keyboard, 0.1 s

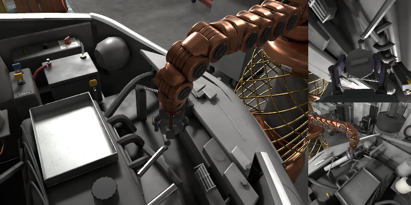R 51 656 588, 1 98 19, -100 0 4, 74. Camera 873, 0 68 73, 100 0 0

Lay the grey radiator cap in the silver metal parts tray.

> a1 r5 s6 k2 e1 j1 x12
